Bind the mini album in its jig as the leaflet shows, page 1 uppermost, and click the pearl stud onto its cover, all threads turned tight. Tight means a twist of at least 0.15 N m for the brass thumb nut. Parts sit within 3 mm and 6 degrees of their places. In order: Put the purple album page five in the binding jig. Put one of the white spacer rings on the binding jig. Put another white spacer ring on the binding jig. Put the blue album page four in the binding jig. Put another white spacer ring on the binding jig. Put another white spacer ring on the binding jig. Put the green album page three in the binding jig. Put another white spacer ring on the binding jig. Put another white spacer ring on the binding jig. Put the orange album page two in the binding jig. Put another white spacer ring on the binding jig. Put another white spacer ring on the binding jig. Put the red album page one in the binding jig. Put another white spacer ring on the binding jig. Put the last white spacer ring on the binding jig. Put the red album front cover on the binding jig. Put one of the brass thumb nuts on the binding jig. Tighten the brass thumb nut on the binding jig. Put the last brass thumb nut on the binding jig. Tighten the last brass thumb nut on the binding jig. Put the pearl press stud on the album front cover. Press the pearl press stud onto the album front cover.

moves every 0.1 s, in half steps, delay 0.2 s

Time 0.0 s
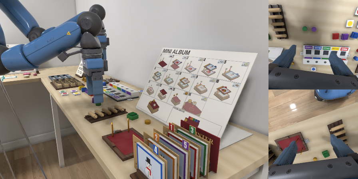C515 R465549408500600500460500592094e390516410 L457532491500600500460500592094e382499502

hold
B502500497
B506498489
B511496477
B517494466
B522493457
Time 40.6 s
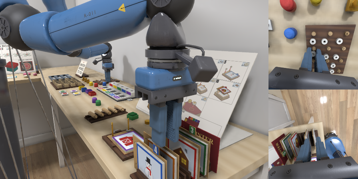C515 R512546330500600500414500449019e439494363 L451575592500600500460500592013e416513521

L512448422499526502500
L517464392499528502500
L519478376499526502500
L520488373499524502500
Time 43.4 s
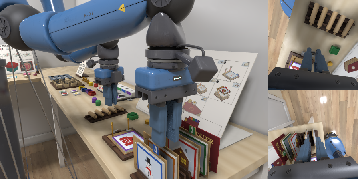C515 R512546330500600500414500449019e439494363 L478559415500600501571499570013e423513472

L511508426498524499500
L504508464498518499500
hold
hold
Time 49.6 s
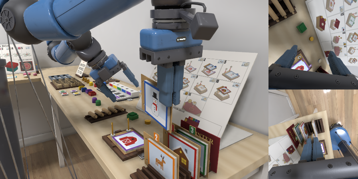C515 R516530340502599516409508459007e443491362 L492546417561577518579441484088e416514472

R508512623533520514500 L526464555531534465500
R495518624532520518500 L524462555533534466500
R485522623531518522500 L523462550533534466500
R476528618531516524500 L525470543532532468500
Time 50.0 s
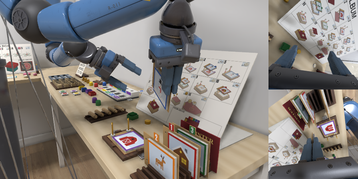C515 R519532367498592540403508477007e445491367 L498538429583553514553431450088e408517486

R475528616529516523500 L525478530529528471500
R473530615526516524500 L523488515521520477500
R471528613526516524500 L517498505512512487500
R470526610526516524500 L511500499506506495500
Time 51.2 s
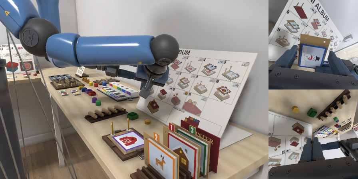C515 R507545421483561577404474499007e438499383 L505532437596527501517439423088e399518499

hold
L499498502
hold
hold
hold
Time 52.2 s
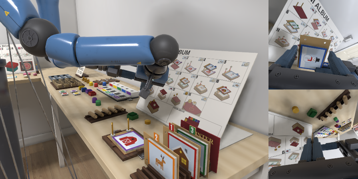C515 R507545421483562577404474499007e438500383 L507533437596526500517439423088e399518499

L510502501
L506502500
L504500499500502500486
hold
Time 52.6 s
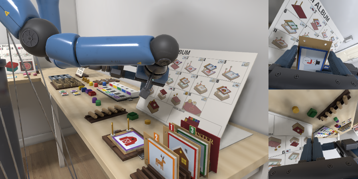C515 R507545421483562577404474499007e438500383 L510533437597526500517438423088e400518497

L500500500500500500500
hold
hold
hold
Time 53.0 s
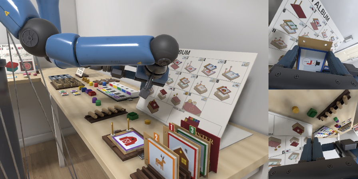C515 R507545421483562577404474499007e438500383 L510534437597526500516438423077e400518497

R500498500502500501517
hold
hold
hold
hold
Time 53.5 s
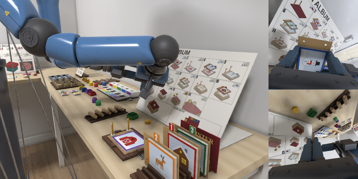C515 R507545421482561577404474499007e438499383 L510534437597526500516439423077e400518497

hold
L499500502
R502494492 L497506510
R504484480498500499500 L495514517498498501500
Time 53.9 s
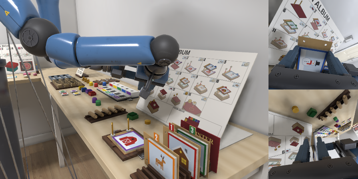C515 R507544421482561577404474499024e438499383 L510534437597526500516438423077e400518497

R508472459495498496500 L491524516488488513500
R514466437488494490500 L488530505476476524500
R523478415478488481500 L486528475468470530500
R528494396470484475500 L483528449465466534500
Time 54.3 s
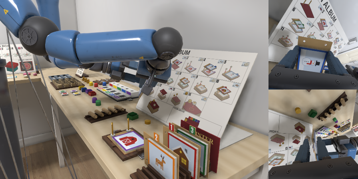C515 R509540414483564575403476499024e439499381 L509538440594532504525435429077e399518498

R531502386465480471500 L482526434467464534500
R532502384463478470500 L481524428467466534500
R532502384462478472500 L481524430467466536500
R533502387462478472500 L479524436469464537500
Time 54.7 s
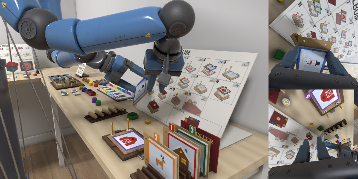C515 R515539391489582556401494489024e443495376 L505544429581557516557430457077e409517486

R532502391462480474500 L479524436470464537500
R530500398463480477500 L480524434470464537500
R525500422472484481500 L478524431470464537500
R516500451482490489500 L477522429470464537500
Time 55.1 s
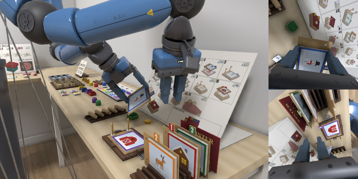C515 R522539366500595530404508473024e446491371 L501550414557580519582444493077e420513469

R507500477491496495500 L478520427472462538500
L478518427475462536500
L480520434477464537500
L482522447477466535500
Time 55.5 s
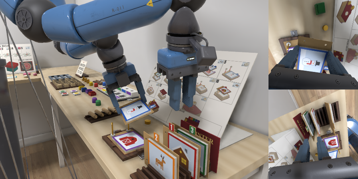C515 R525539357505598519407511466024e446490369 L496555398526596512592471528077e431505456

L487518467482474526500
L493514488489486516500
L497508497494494507500
hold
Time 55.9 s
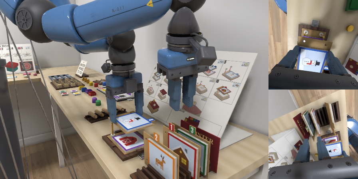C515 R525539357505598519407511466024e446490369 L492559388502600502586497550077e440496448

L499500502500500500500
hold
hold
L496504507
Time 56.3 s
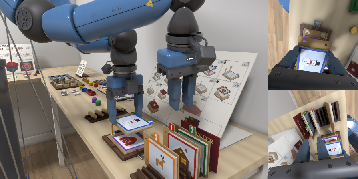C515 R525539357505598519407511466024e446490369 L492560388500600500585500552077e441496449

L492508514
L491510516501500498500
L493510510
L496510507
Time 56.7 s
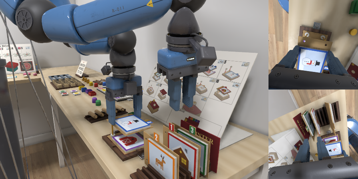C515 R525539357505598519407511466024e446490369 L491561389500600500586500552077e440498450

L499508502
L500508500
L500510500
L500518500
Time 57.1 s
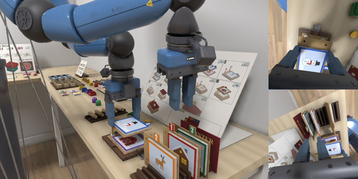C515 R525539357505598519407511466024e446490369 L490563391501600500586499552077e438499452

L500526500
L500518500
L500506500
hold
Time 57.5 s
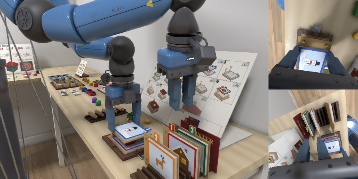C515 R525539357505598519407511466024e446490369 L490568391501600500586499552077e439499451

hold
L498508499
L498518499
L500520500
L500518500
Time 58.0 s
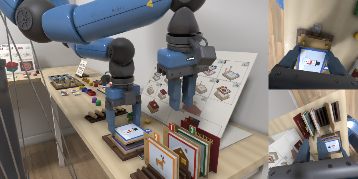C515 R525539357505598519407511466024e446490369 L490569390501600500586499552077e439498451

L500514500
L500510500500500500510
hold
hold
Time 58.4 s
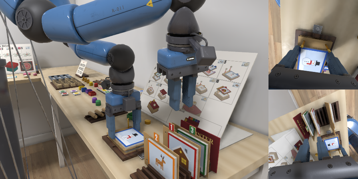C515 R525539357505598519407511466024e446490369 L490573390501600500586499552077e439498450

hold
hold
hold
L500498500
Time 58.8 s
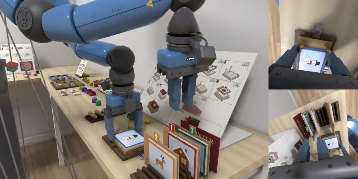C515 R525539357505598519407511466024e446490369 L490574390501600500586499552087e440497450

L499486502
L499472502
L499452502500498500500
L497440510500492500500
L490450543500480500500
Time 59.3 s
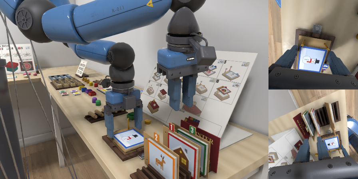C515 R525539357505598519407511466024e446490369 L490571391501600500586499552087e439498451

L481470580499468502500
L475486607501466502500
L473494621501472502500
L472498625501474502500
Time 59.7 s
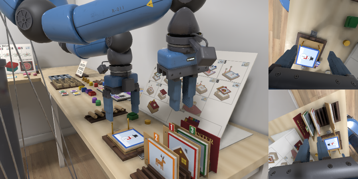C515 R525539357505598519407511466024e446490369 L488560399501600500577500564087e434505459

L472502625501476502460
L472504623501476502460
L472502623502476501460
L474502624502476501500
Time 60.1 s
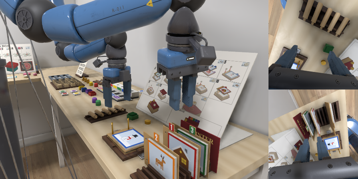C515 R525539357505598519407511466024e446490369 L483559426499600500563500578087e423514477

L474502626501476502460
L474502626501474502460
L474502624502474501470
L472500623504474501500
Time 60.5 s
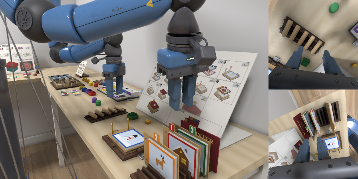C515 R525539357505598519407511466024e446490369 L477559453498600500548501588050e409518491

L472500623504474501500
L472500623502474501500
L472500623502474501500
L471500623502474501500
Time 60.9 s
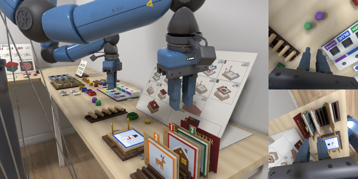C515 R525539357505598519407511466024e446490369 L471559481498600500529501596020e396518495

L471500623502474501500
L471500623502474501500
L468502624504474501500
L468504624504476501500
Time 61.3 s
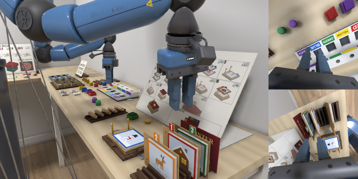C515 R525539357505598519407511466024e446490369 L465559508498600499510501600020e390517491

L469504622502476501500
L469504622502476501500
L468506624502476501500
L466510623502476501500
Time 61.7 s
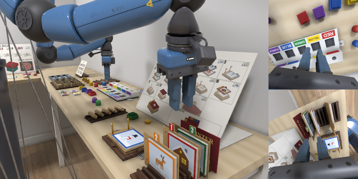C515 R525539357505598519407511466024e446490369 L458559534498600499491501600020e396518489

L466512623502478499500
L466514623502476499500
L467520620502474499500
L471530608502470499500
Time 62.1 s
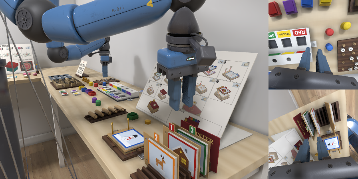C515 R525539357505598519407511466024e446490369 L451561561499600499474501596020e406518498

L474536588502468499500
L485532552502476499500
L494524521502488501500
L499512504502496501500
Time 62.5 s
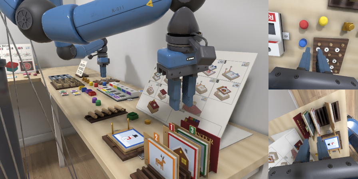C515 R525539357505598519407511466024e446490369 L445567584500600499453501588020e411516512

hold
hold
hold
L499512502
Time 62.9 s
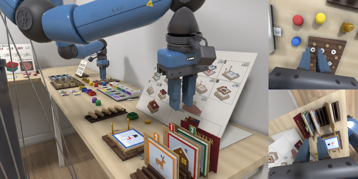C515 R525539357505598519407511466024e446490369 L444570587500600500448500586020e411515514

L500522500
L500522500
L500520500
L500516500
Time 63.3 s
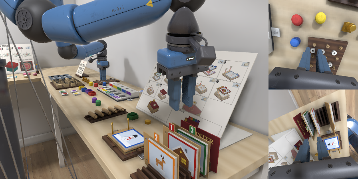C515 R525539357505598519407511466024e446490369 L444573587500600500448500586020e411515514

L500510500
L500506500
L500502500500500500492
hold
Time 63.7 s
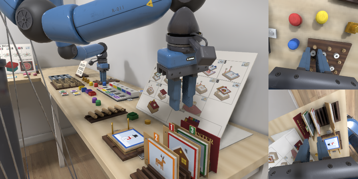C515 R525539357505598519407511466024e446490369 L444576587500600500448500586020e411515514

hold
hold
L500498500
L500488500
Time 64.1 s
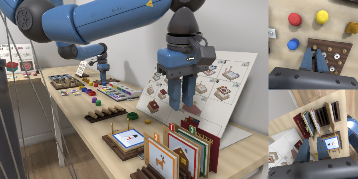C515 R525539357505598519407511466024e446490369 L444577587500600500448500586014e411515514

L501472498
L503454484500510500500
L509442463499522502500
L518448430499528502500
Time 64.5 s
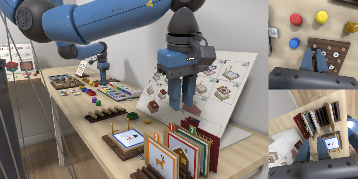C515 R525539357505598519407511466024e446490369 L444574587500600500448500586014e411515514

L528462402499530502500
L532478384499528502500
L533490380499526502500
L532496382498524501500
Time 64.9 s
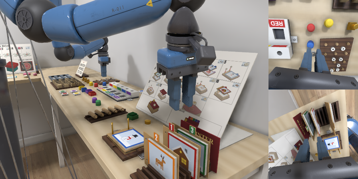C515 R525539357505598519407511466024e446490369 L448563572499600501466499594014e409517504

L532498382498524501500
L532500382498524499500
L533500380498524499500
L533498380498524499500
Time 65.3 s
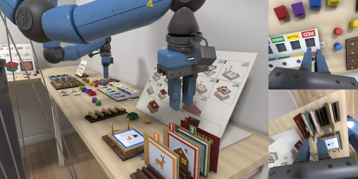C515 R525539357505598519407511466024e446490369 L456561546497600501484499599014e400518492

L533496380496524499500
L533496380496526499500
L532498382498526499500
L533498380498526499500
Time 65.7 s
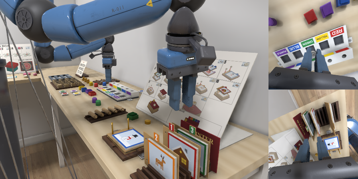C515 R525539357505598519407511466024e446490369 L463560520497600501503499600014e392517490

L533498380496526499500
L531498380496528499500
L531498378498528499500
L531498378498526499500
